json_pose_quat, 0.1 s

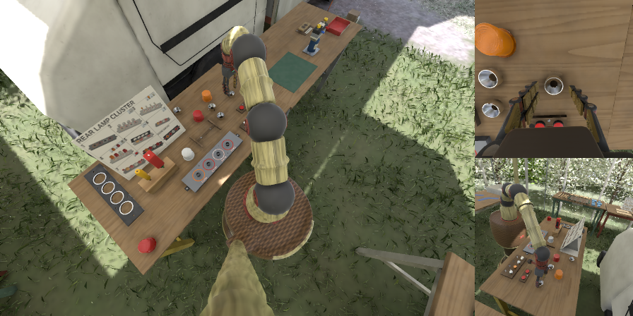R 721 -324 59, -1 0 -100, 24 -97 0, 68. Base. Camera 26 152 895, 31 -24 -92, -60 -80 0
{"arm": {"position": [0.721, -0.324, 0.059], "rotation": [0.001, -0.993, -0.120, 0.004], "gripper": 0.068}, "base": [0.000, 0.000, 0.000]}

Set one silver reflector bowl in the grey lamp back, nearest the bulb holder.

{"arm": {"position": [0.722, -0.323, 0.039]}}
